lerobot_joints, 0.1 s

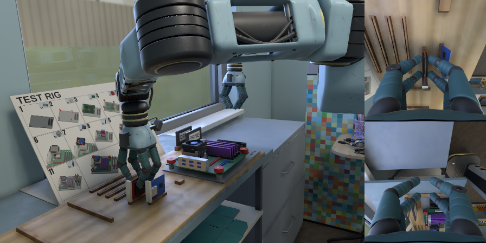R joints 99 61 -103 94 -80 80 33, 498 -295 136, 0 13 -99, -100 2 0, 17, tips 19 -17 131, 19 16 132, -19 17 131, -19 -17 131. L joints 95 62 -111 102 -91 73 -140, 465 300 60, 0 0 -100, -100 -1 0, 9, tips 19 12 131, 19 -13 132, -19 -13 131, -19 13 132. Torso joints 679. Base. Camera -5 783 342, 56 -80 -22, -82 -56 -5
{"right_j1.pos": 98.6, "right_j2.pos": 61.4, "right_j3.pos": -102.8, "right_j4.pos": 94.5, "right_j5.pos": -79.8, "right_j6.pos": 80.2, "right_j7.pos": 33.0, "right_grip.pos": 15, "right_thumb_x.pos": 18.5, "right_thumb_y.pos": -17.0, "right_thumb_z.pos": 130.6, "right_index_x.pos": 18.6, "right_index_y.pos": 16.4, "right_index_z.pos": 131.6, "right_middle_x.pos": -18.6, "right_middle_y.pos": 17.2, "right_middle_z.pos": 131.2, "right_ring_x.pos": -18.6, "right_ring_y.pos": -17.0, "right_ring_z.pos": 131.3, "left_j1.pos": 94.6, "left_j2.pos": 62.2, "left_j3.pos": -110.5, "left_j4.pos": 102.4, "left_j5.pos": -91.3, "left_j6.pos": 73.3, "left_j7.pos": -139.7, "left_grip.pos": 8, "left_thumb_x.pos": 18.8, "left_thumb_y.pos": 12.5, "left_thumb_z.pos": 131.3, "left_index_x.pos": 18.6, "left_index_y.pos": -13.0, "left_index_z.pos": 131.6, "left_middle_x.pos": -18.6, "left_middle_y.pos": -13.4, "left_middle_z.pos": 131.4, "left_ring_x.pos": -18.6, "left_ring_y.pos": 12.6, "left_ring_z.pos": 131.5, "t1.pos": 678.5, "forward.pos": 0.0, "left.pos": 0.0, "turn_left.pos": 0.0}

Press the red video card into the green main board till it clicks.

{"right_j1.pos": 98.6, "right_j2.pos": 61.4, "right_j3.pos": -102.8, "right_j4.pos": 94.5, "right_j5.pos": -79.8, "right_j6.pos": 80.2, "right_j7.pos": 33.0, "right_grip.pos": 15, "right_thumb_x.pos": 18.4, "right_thumb_y.pos": -16.4, "right_thumb_z.pos": 131.5, "right_index_x.pos": 18.6, "right_index_y.pos": 16.0, "right_index_z.pos": 130.9, "right_middle_x.pos": -18.6, "right_middle_y.pos": 17.6, "right_middle_z.pos": 131.3, "right_ring_x.pos": -18.6, "right_ring_y.pos": -17.0, "right_ring_z.pos": 131.3, "left_j1.pos": 94.6, "left_j2.pos": 62.2, "left_j3.pos": -110.5, "left_j4.pos": 102.4, "left_j5.pos": -91.3, "left_j6.pos": 73.3, "left_j7.pos": -139.7, "left_grip.pos": 0, "left_thumb_x.pos": 18.8, "left_thumb_y.pos": 9.5, "left_thumb_z.pos": 131.3, "left_index_x.pos": 18.6, "left_index_y.pos": -12.0, "left_index_z.pos": 131.6, "left_middle_x.pos": -18.6, "left_middle_y.pos": -12.4, "left_middle_z.pos": 131.3, "left_ring_x.pos": -18.6, "left_ring_y.pos": 6.6, "left_ring_z.pos": 131.5, "t1.pos": 678.5, "forward.pos": 0.0, "left.pos": 0.1, "turn_left.pos": 0.0}
